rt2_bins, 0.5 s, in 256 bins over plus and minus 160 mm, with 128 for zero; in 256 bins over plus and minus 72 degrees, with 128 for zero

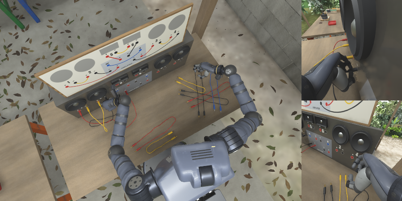R 501 -398 198, 10 50 -86, 96 19 22, 11, tips 17 29 106, 18 65 108, 6 43 74, -10 40 66, -22 40 59. L 644 213 119, 55 0 -83, 7 -100 5, 0, tips 14 -39 106, 18 -60 110, 7 -45 63, -10 -43 56, -22 -42 51. Base. Camera 171 118 1355, 25 -13 -96, -47 -88 0

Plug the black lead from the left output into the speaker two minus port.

0 91 155 98 89 158 113 226 128 128 128 128 128 128 128 128 128 128 128 128 128 128 128 115 130 138 128 128 125 222 130 136 129 127 122 127 128 130 134 128 129 131 129 130 132 128 128 128
